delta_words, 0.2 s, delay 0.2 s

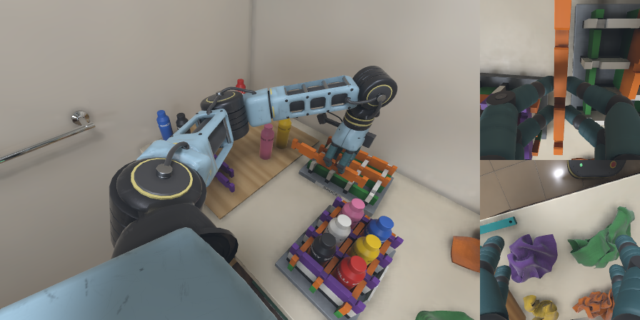R 421 291 -180, 0 100 0, -47 0 88, 112, tips 19 -66 131, 19 66 131, -19 66 131, -19 -66 131. L 265 427 410, -1 100 -1, 69 1 72, 5, tips 19 11 129, 19 -10 130, -19 -11 130, -19 10 130. Base. Head 62 45. Camera 1454, 0 71 71, 100 0 0

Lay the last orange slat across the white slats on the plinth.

R right 0 tipaway 0 L right 60 down 15 away 7 tipaway 0 close 5t500474484i500541467m500541467r500460467 B500500500
